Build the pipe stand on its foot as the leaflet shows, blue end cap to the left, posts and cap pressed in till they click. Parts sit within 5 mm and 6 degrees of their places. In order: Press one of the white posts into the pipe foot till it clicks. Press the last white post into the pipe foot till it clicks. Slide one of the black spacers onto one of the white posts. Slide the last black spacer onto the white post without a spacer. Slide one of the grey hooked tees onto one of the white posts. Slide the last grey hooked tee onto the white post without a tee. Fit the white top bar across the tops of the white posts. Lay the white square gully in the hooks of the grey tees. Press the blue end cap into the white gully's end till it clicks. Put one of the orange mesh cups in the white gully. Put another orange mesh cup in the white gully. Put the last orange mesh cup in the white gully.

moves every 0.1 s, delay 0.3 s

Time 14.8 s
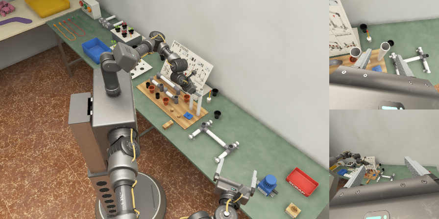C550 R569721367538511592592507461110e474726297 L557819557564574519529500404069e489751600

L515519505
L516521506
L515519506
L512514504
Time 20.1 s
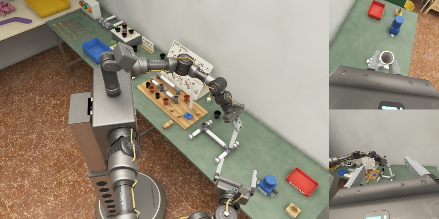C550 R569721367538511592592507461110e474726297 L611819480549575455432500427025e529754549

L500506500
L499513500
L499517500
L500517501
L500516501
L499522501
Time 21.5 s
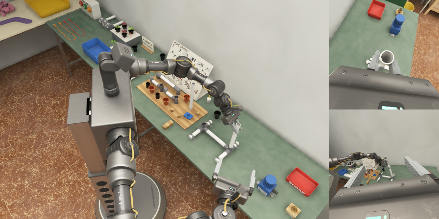C550 R568720367538511592592506461110e474726297 L611824480550573454432501427025e528758548

hold
hold
hold
hold
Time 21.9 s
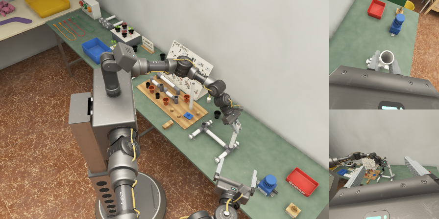C550 R569721367538511592592507461110e474726297 L611824480550574454432500427025e528758548

L499499501
L494491506
L488481511499500499500
L483473517
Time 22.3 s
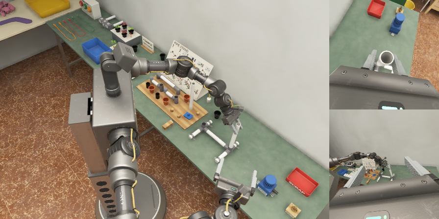C550 R569721367538511592592507461110e474726297 L611824480549574454432500427042e529757548

L478469522
L473470531500497499500e482482542
L468473540500494500500e475484548
L465480548500491500500e469487550
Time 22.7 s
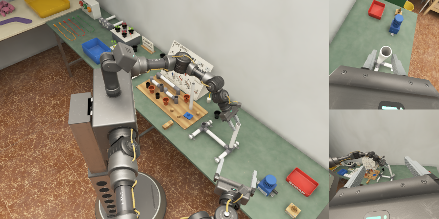C550 R569721367538511592592507461110e474726297 L607817484550574454432500427042e526754556

L464485553499489500507
L463490555499486500500
L463493555499485500517
L463496554500484500500
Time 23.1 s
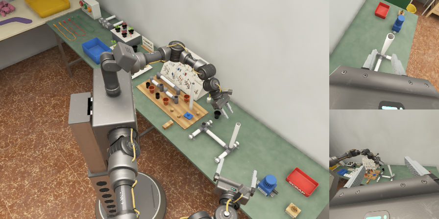C550 R569721367538511592592507461110e474726297 L595806499554573458438501422042e517748575

L463498555500484500508
L462500554500485500500
L461503555500486501503
L461506554500487502500e450493527
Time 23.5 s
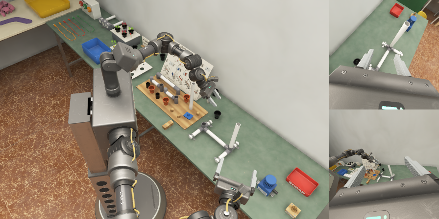C550 R569721367538511592592507461110e474726297 L580803521562572469455500411059e500746593

L462508554500488502500
L462510553500490501500
L462513551500492501500
L465517547500495501500
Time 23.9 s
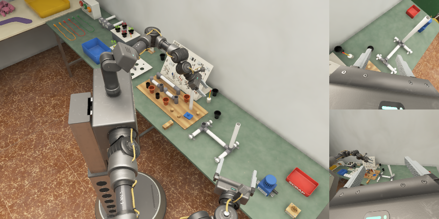C550 R569721367538511592592507461110e474726297 L564804544566573482474500403070e480745605

L470521542500496501500
L480523531501498501500
L491522518
L500518507
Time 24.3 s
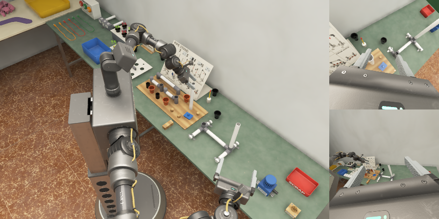C550 R569721367538511592592507461110e474726297 L549809565567574490486500401070e457743613

L504513502
L503507500
hold
hold
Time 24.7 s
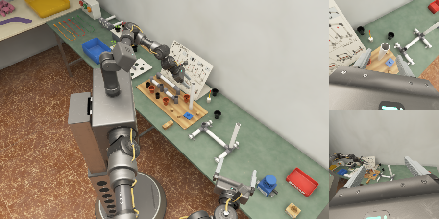C550 R569720367538511592592507461110e474726297 L544817574566574492487500401070e449744614

hold
hold
L506506499500500500476
L512513498
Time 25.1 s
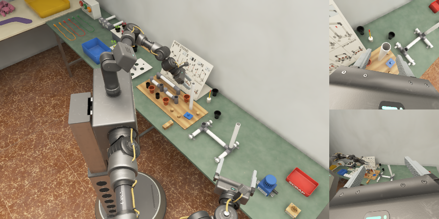C550 R569721367538511592592507461110e474726297 L545819574566574492487500401070e450745613

L516519498
L517521498499500500500
L515518498e517509496
L512514498e515507496
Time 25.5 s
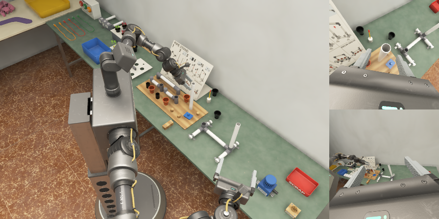C550 R569721367538511592592507461110e474726297 L547821573566574492487500401069e452747613

L507507499e509502498
Le503501499
hold
L499500500500500500460
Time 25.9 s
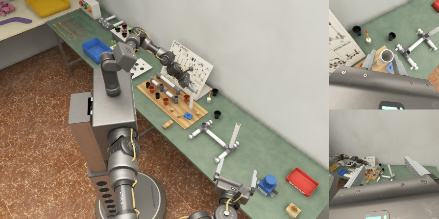C550 R569721367538511592592507461110e474726297 L553829572566574491487499401046e459751611

L500500500500500500460
L500500500500500500460
L500499500500500500470
hold
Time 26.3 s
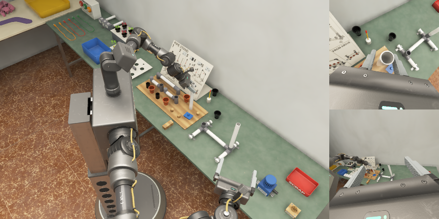C550 R569721367538511592592507461110e474725297 L554830572566574491487499401045e460751611

hold
L500500500
hold
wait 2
L500487500
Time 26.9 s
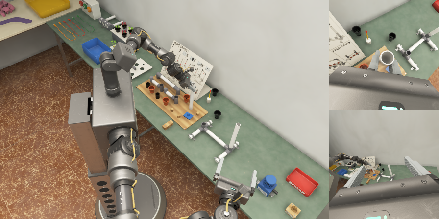C550 R569721367538511592592507461110e474725297 L554830572566574491487499401025e460751611

L500473498
L505461489
L511457477500501500500
L519462461499503499500
L525471448499504499500
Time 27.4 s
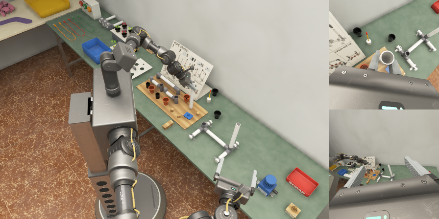C550 R569721367538511592592507461110e474725297 L554825572566574491487499401025e459749611

L527483442e556499481
L527490440500500501500e564499474
L524499442501498501500e565501467
L522505447501497501500e560504462
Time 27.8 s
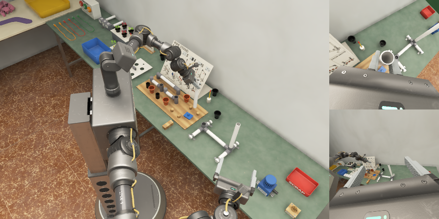C550 R569720367538511592592507461110e474725297 L561810558567574488484499401025e470746609

L515512460501497500500e543506470
L509516474e525510479
L504516488
L501513498
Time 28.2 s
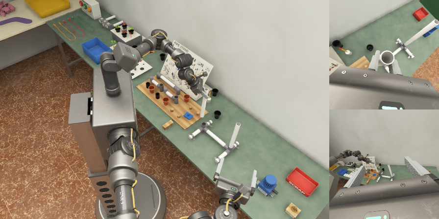C550 R569721367538511592592507461110e474726297 L571808534566574490486499401025e495746596

L499507501
L499503501
hold
hold
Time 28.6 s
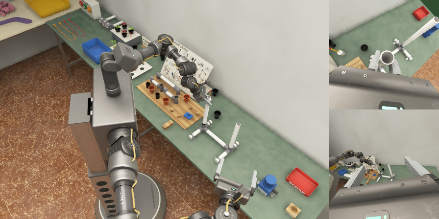C550 R569721367538511592592507461110e474726297 L573814527566574491487500401025e502750591

hold
L498503500500500502500
L496507501500500504500
L497510501
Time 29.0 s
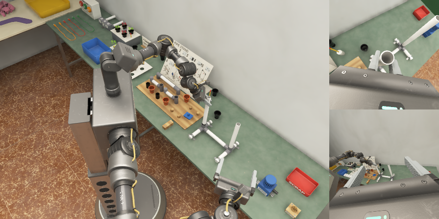C550 R569721367538511592592507461110e474726297 L573815527566574491487500401025e501751591

L499510500
hold
L499507500500500501500
hold
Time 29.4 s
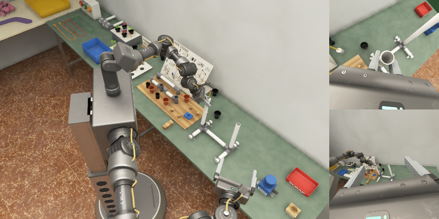C550 R569721367538511592592507461110e474726297 L572818528564577491487499401025e502751590

hold
hold
L499501500
L499496500500500500500
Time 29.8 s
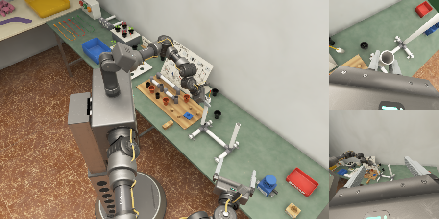C550 R568720367538511592592507461110e474726297 L572818527564576492487500401025e502752590

L501494500500500499500
L502494500500500498500
L500497500500500498500
L499500501500500498500
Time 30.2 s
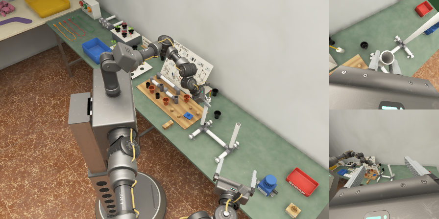C550 R569721367538511592592507461110e474726297 L572817527564576492487500401025e502751590

L500503501
L501506500
L500508500
L500508500
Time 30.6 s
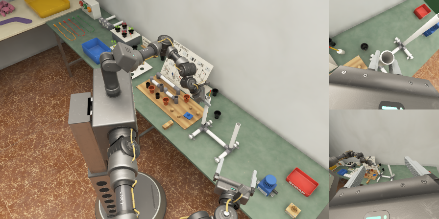C550 R569721367538511592592507461110e474726297 L573816528566575492487500401025e501751591

L499507500
hold
hold
hold
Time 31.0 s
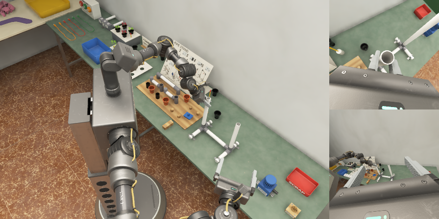C550 R569720367538511592592507461110e474726297 L573818528566574492487500401025e501753591

L500500500
L499494499500500500500
L499492500
L499494499
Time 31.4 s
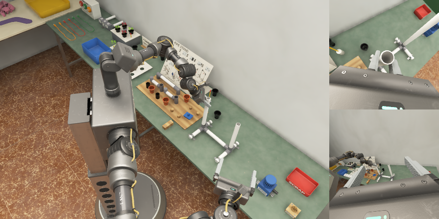C550 R569721367538511592592507461110e474726297 L573818527566574492488500401025e501753590

L500497500500500499500
hold
hold
hold
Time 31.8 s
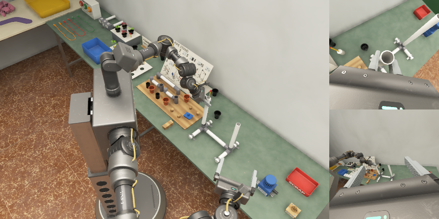C550 R569721367538511592592507461110e474726297 L572816527566574492488500401025e501752590

L500502501500500499500
L500503501
L500504501500500499500
L500503500
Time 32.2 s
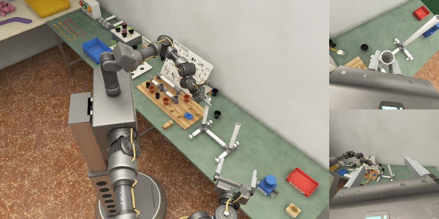C550 R569721367538511592592507461110e474726297 L573815527567574492488500401025e501752591

hold
hold
L500500500
hold
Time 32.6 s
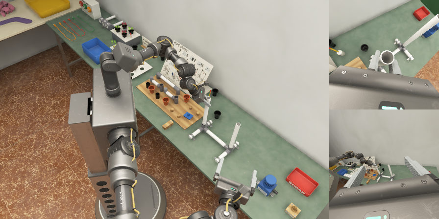C550 R569721367538511592592507461110e474726297 L573817528568573492488501401025e500753591

hold
L499500499
L498500498
L499501498
L499502499
L500503500
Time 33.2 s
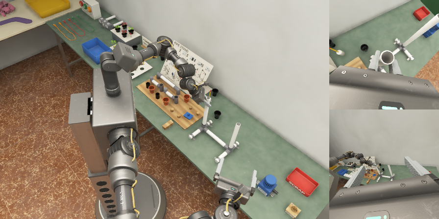C550 R569721367538511592592507461110e474726297 L573817527568573492488501401025e500753591

L500504500
L500504501
L499504500
hold
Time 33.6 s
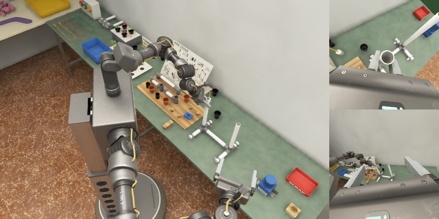C550 R569721367538511592592507461110e474726297 L573818527568573492488501401025e500754591

L500501500
hold
hold
hold
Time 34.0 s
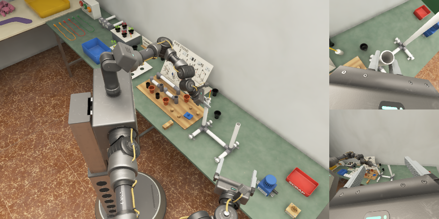C550 R569721367538511592592507461110e474726297 L572819527568573492488501401025e500755591

L500506500
L500513500
L499517500
L499517500
L499517499
L498521498
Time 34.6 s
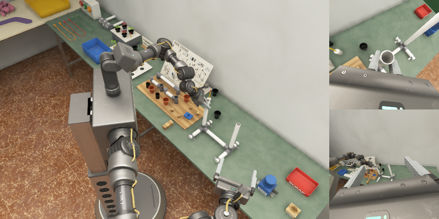C550 R569721367538511592592507461110e474726297 L573823527568573492488501401025e500757591

L498522498500501501500
hold
hold
hold
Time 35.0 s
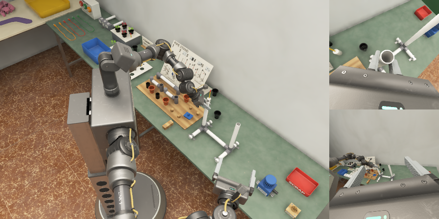C550 R568720367538510592592506461110e474725297 L573824528570571492488500401025e498759591

L497523498
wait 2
L498512499
L499503500500501504517
L499501500
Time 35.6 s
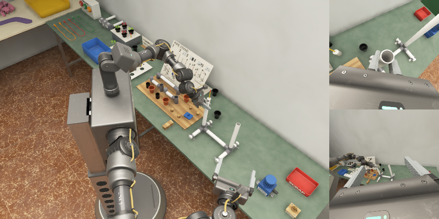C550 R568720367538510592592506461110e474726297 L573824528570571492488500401025e497760591

hold
R499499500 L499500500
hold
hold
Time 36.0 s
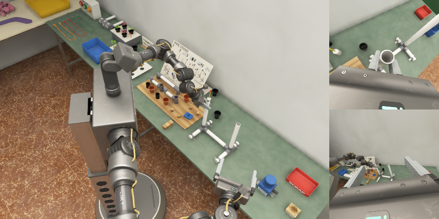C550 R569721367538511592592507461110e474726297 L573824528569572492488500401029e498759591

L499499501
L492492501500500498500e496493505
L484483502500499497500
L475474502
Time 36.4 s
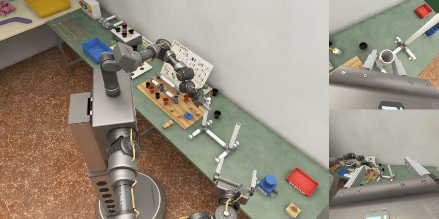C550 R569720367538511592592507461110e474726297 L573824528568573492488500401042e498759591

L470472505
L468485520500498500500
L468502535499496500500
L467517546499494501500
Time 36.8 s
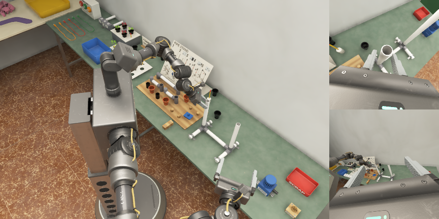C550 R569721367538511592592507461110e474726297 L567818528570571492488500401042e496755594

R499499502 L467525550499493502504
L467528550498492502500
L466529547498490502513
L463529544499489502500
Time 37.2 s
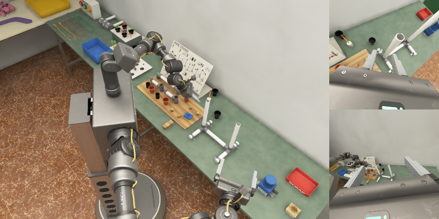C550 R569721367538511592592507461110e474726297 L552818543570572496495499400042e475754606

L461530543499489501523
L459529542499489501500
L456530542500488501528
L454529539501487500500
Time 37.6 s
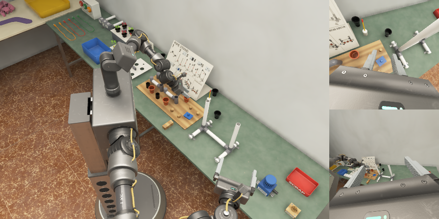C550 R569720367538511592592507461110e474726297 L540828560568574503507497400042e458755611

L453528535501487500500
L451527532501487499500
L450527530502488499500
L448527528502489499500e491508498
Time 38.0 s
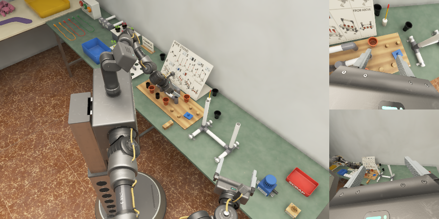C550 R569720367538511592592507461110e474726297 L522840577565574514523497403071e442753613

L448526525502490498500
L450525522502491498500
L455525517501493499500
L468523512501496499500
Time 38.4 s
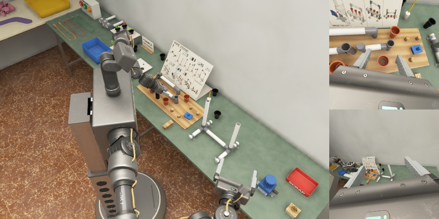C550 R569721367538511592592507461110e474726297 L502852589562574526539499408071e435754612

L482521507
L494517505500499500500
L501512503
L503506501
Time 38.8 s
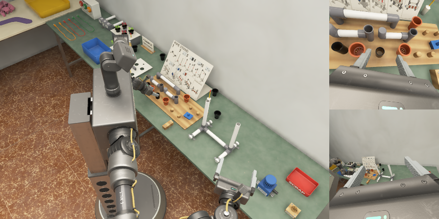C550 R569720367538511592592507461110e474726297 L484862597561572532547500412071e433761610

hold
hold
L500500500
hold
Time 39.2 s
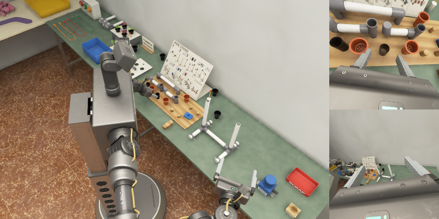C550 R569721367538511592592507461110e474726297 L483867599561572533548500412071e434764609

L503504502500500500477
L508509505
L513515507
L516519509
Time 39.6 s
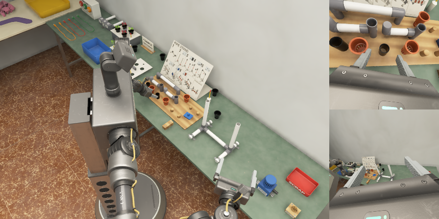C550 R569721367538511592592507461110e474726297 L483867599561572533548500412071e434764609

L516519509
L513516508
L509511506501499501500
hold
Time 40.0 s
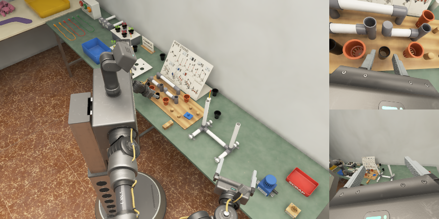C550 R569721367538511592592507461110e474726297 L488874601561572533548500412048e437769608

hold
hold
L500500500500500500480
L500500500
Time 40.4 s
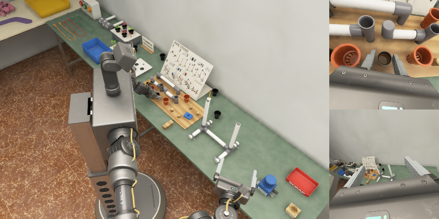C550 R569721367538511592592507461110e474726297 L491877604560572534549501413048e439771607

hold
hold
hold
hold
